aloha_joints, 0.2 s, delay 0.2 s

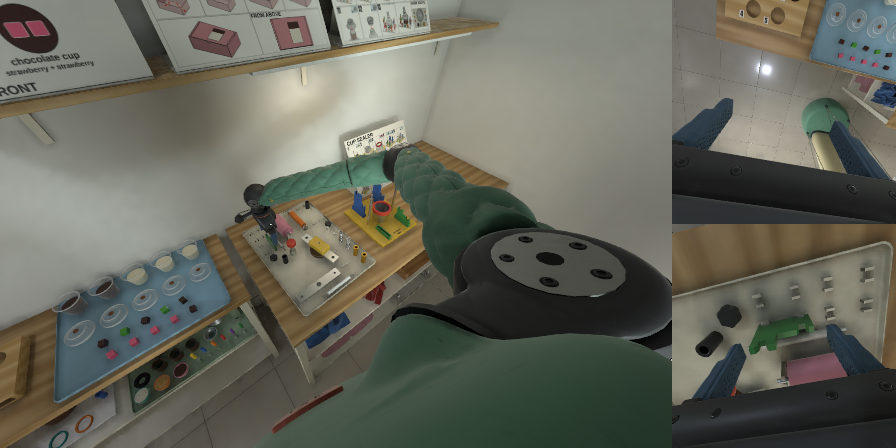R joints 67 41 -92 90 -108 73 139, 797 -214 79, 0 0 -100, 100 5 0, 92. L joints -7 109 12 105 109 -90 18, 625 636 593, 0 0 -100, 0 -100 0, 110. Torso joints 851. Base. Head -38 47. Camera 126 -45 830, 54 -42 -73, -61 -79 1
[-0.119, 1.894, 0.215, 1.829, 1.901, -1.566, 0.312, 1.00, 1.163, 0.714, -1.602, 1.566, -1.893, 1.270, 2.431, 0.84, 0.851, 0.000, 0.000, 0.000, -0.656, 0.819]

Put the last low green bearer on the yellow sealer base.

[-0.117, 1.894, 0.215, 1.830, 1.901, -1.568, 0.313, 1.00, 1.138, 0.690, -1.627, 1.517, -1.907, 1.226, 2.418, 0.84, 0.851, 0.000, 0.000, 0.000, -0.654, 0.818]
